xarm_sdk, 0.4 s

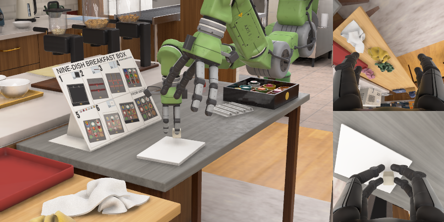R 465 91 64, 0 0 -100, 35 -94 0, 11, tips 18 -15 144, 18 12 144, -18 20 147, -18 -20 147. L 255 634 322, 27 26 -93, -69 72 0, 126, tips 18 74 147, 18 -74 147, -18 -74 147, -18 74 147. Base. Camera -78 1765 642, 30 -91 -28, -95 -32 0
right.set_servo_cartesian([465.3, 90.7, 63.5, 180.0, -0.1, 20.2])
right.set_gripper_position(75)
right.move_thumb(18.4, -14.8, 144.5)
right.move_index(18.4, 12.3, 144.1)
right.move_middle(-18.4, 19.6, 146.5)
right.move_ring(-18.4, -20.2, 146.5)
left.set_servo_cartesian([254.7, 633.8, 321.5, -179.9, 22.0, -136.0])
left.set_gripper_position(850)
left.move_thumb(18.4, 74.0, 146.6)
left.move_index(18.4, -74.1, 146.5)
left.move_middle(-18.4, -74.1, 146.5)
left.move_ring(-18.4, 74.1, 146.5)
base.move(0.0, 0.0, 0.0)

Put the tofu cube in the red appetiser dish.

right.set_servo_cartesian([464.1, 38.5, 119.6, 180.0, 0.1, 10.6])
right.set_gripper_position(72)
right.move_thumb(18.3, -14.6, 144.4)
right.move_index(18.4, 12.0, 144.2)
right.move_middle(-18.4, 11.1, 144.2)
right.move_ring(-18.4, -12.3, 143.4)
left.set_servo_cartesian([254.5, 633.6, 321.7, -179.9, 22.1, -136.0])
base.move(0.0, -0.1, 0.0)
